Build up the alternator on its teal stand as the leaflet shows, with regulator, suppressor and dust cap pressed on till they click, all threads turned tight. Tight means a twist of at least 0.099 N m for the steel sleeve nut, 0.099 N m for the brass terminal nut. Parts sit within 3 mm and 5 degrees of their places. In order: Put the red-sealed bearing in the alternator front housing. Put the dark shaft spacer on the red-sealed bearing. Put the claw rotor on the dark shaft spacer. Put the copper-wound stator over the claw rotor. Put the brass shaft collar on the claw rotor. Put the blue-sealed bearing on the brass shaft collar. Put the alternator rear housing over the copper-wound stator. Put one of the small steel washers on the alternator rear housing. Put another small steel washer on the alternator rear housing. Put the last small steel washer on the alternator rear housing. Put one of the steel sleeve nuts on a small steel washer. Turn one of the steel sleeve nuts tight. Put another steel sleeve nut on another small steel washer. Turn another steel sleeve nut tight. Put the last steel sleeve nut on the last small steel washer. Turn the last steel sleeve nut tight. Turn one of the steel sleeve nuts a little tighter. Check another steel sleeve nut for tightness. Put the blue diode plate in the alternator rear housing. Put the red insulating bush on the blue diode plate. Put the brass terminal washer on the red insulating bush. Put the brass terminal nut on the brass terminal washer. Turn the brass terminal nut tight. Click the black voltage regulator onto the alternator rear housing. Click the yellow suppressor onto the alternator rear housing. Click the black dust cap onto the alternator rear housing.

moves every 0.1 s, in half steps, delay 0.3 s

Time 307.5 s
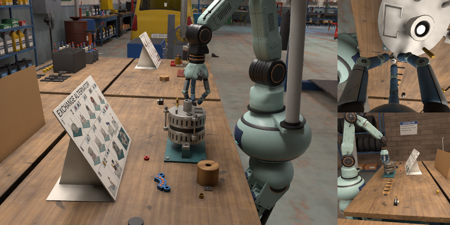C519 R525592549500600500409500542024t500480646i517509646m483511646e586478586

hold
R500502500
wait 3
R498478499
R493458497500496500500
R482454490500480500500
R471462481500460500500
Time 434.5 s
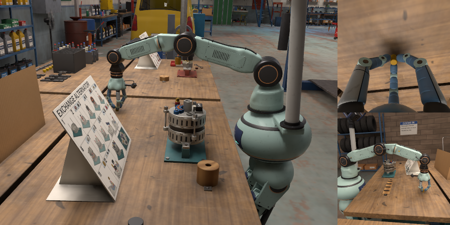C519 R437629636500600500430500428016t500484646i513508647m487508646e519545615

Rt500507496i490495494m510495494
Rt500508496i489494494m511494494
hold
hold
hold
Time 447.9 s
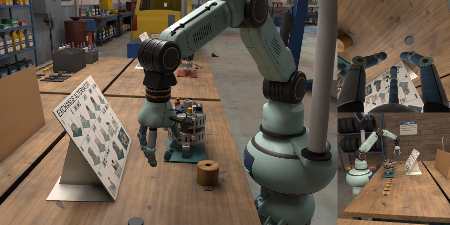C519 R490594427499600501405500469043t500470646i525514646m475514646e551504486

R466582462497476501500
R477578473499478502500
R487564486499482502500
R493544495497488501500
R498522499
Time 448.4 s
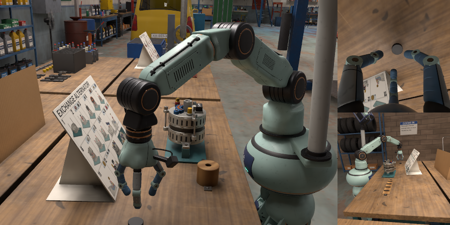C519 R481616416500600501414501449054t500465646i530517646m470517646e541525475

R500508500500498500500
hold
hold
hold
hold
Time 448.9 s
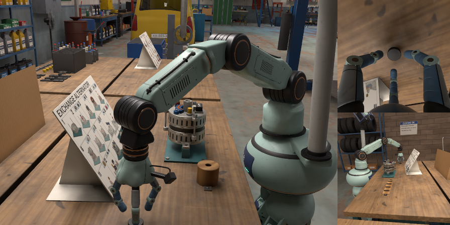C519 R480624415500600500418500443054t500465646i530517646m470517646e539532473

hold
R501516498
R501530498
R501534498
R501528498
R500516500
hold
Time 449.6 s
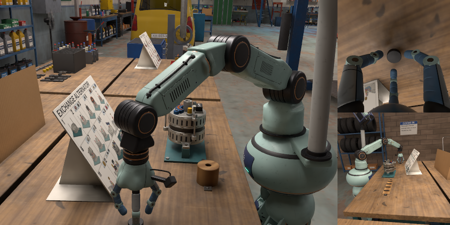C519 R480627415500600500418500443054t500465646i530517646m470517646e538534472

hold
Rt500504500i496498500m504498500
hold
Rt500504500i496498500
Rt500504500i496498500m503498500
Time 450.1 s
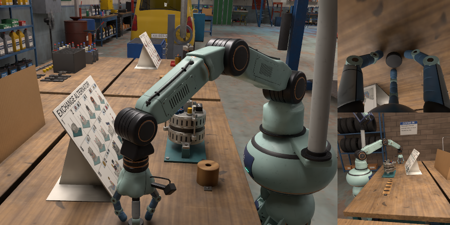C519 R480631415500600500418500443054t500465646i530517646m470517646e538536471

Rt500504500i496498500m503498500
Rt500504500i496498500m503498500
Rt500504500i496498500m503498500
Rt500504500i496498500m503498500
Rt500499500i501500500m501500500
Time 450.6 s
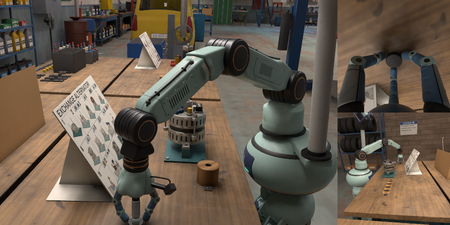C519 R480631415500600500418500443040t500472646i524514646m475514646e538536471

Rt500502499i496498498m504498499
Rt500506498i492495497m508496497
Rt500509497i489494496m510494496
Ri490494496
Rm510494496
hold
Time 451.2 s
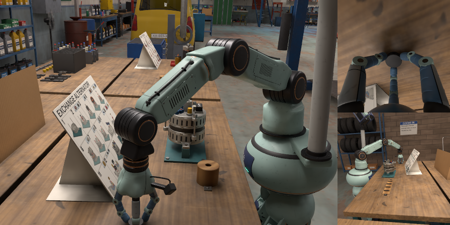C519 R480631415500600500418500443035t500475646i521512646m478513646e538536471

hold
R502480505
R506460518500496500500
R514452543500494500500
R524456571500494500500
R529456589500494500500
R531454596500492500500
R533454597503492499500
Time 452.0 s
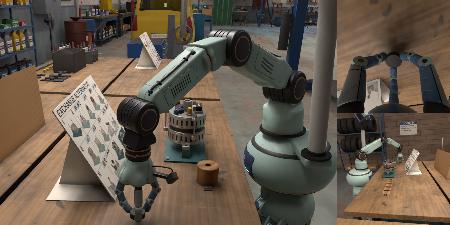C519 R481624419500600500419500441034t500475646i521512646m478513646e540527475

R532454598503492499500
R532454598503492499500
R532454598503492499500
R532454598503492499500
R532454598501492498500
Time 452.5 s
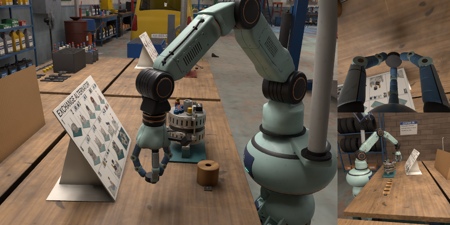C519 R489612444499600500424499435034t500475646i521512646m478513646e548504492

R532454598501492498500
R532454598503492499500i491495496m509493496
R532456598503492499500
R530456598503492499500
R532454598503492499500
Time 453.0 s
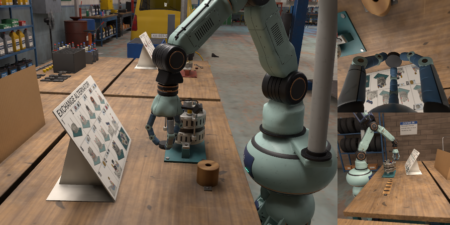C519 R498599471499600499429499430034t500475646i521512646m478513646e561488510

R532452598503492499500
R530454598502492501500
R532454598502492501500
R530454598503492499500
R529454595503494499500
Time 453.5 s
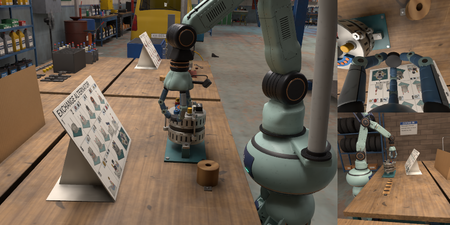C519 R507587497499600500435499424034t500475646i521512646m477512646e578479524

R528460588503494499500
R524472576503494499500
R514496549503494499500
R505518524503496499500
R501518509
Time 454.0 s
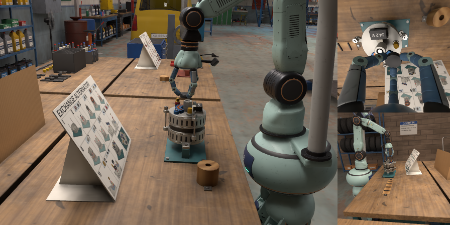C519 R515575523498600500440499420034t500475646i521512646m477512646e596476530

R498506504
hold
hold
hold
hold
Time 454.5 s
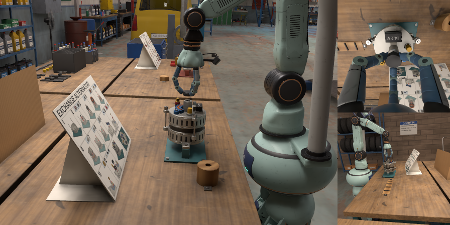C519 R517577530499600501442500418034t500475646i521512646m477512646e597476530

hold
R500514500t500512495i487491494m515491492
R500528500502500501500t500515494i483489492m519489490
R498530499t500515493
R499524497502500501500
R501520498
R502518501
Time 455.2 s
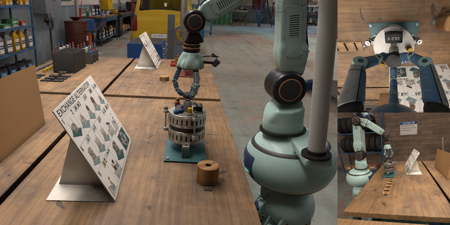C519 R517580530498600501442500418033t500475646i521511646m478512645e596476530

R500514500
R498510499
R500510500
R500512500t500515494i482491491m517488491
R500514500
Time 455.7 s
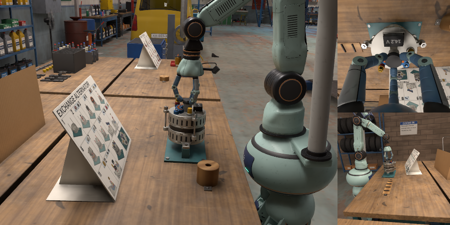C519 R517585530498600502442501418033t500476645i521511646m479512645e593476530

R500514500
hold
hold
hold
Ri484492493
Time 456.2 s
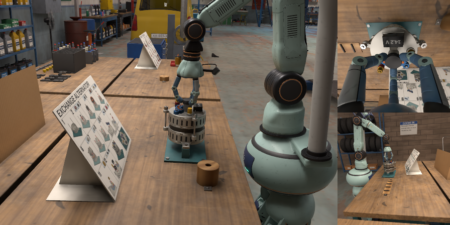C519 R517586530498600502442500418032t500476645i520511645m478512645e593476530

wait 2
R500506500
R500500500
R499496502
R499494502
hold
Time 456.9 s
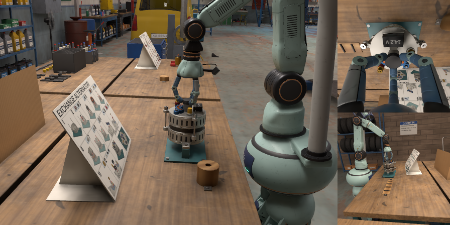C519 R517586530498600502442500418032t500475645i520511645m478512645e593476530

R500496500
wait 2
Rt500512495i487493494m513490493
Rt500504498i495498498m505496498
Rt500499500i501501500m499501500
Rt500497500i503502500m497502500
Rt500495500i504502500m496502500
Rt500494500i506504500m495503500
Rm496502501
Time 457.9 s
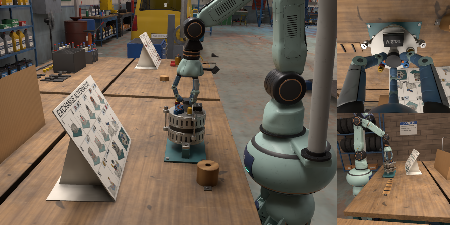C519 R517585530498600502442501418035t500474646i522512646m477513646e593476530

Ri503502501
hold
hold
R500484500t500500501
R500466500
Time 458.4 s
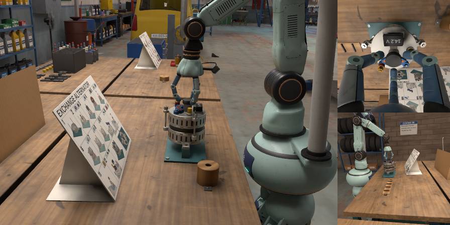C519 R517585530498600502442501418050t500467646i528516646m472516646e593476530

R502446501498500499500
R502434501497500497500
R500432500
R500436500499498497500
R500450500
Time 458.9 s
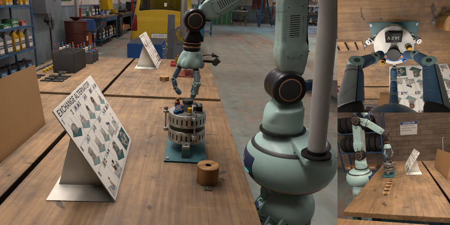C519 R517576530498600501442500418050t500467647i529516647m472516647e597476530

R500466500498500499500
R500484500
hold
hold
hold
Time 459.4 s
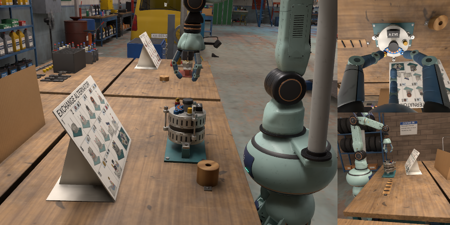C519 R517562530500600500443500418050t500467647i528516647m472516647e602476530

hold
hold
hold
hold
hold
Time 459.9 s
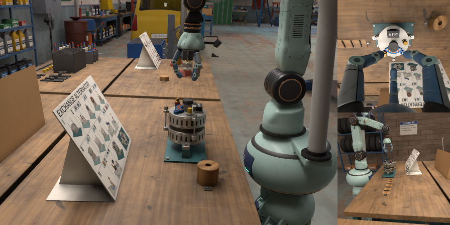C519 R517562530500600500443500418050t500467647i528516647m472516647e602476530

hold
hold
hold
hold
hold
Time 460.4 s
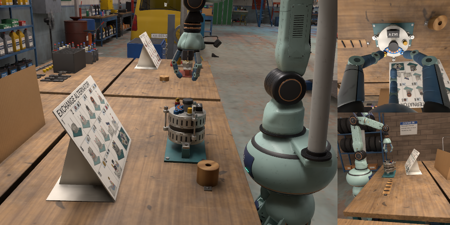C519 R517562530500600500443500418050t500467647i528516647m472516647e602476530

done
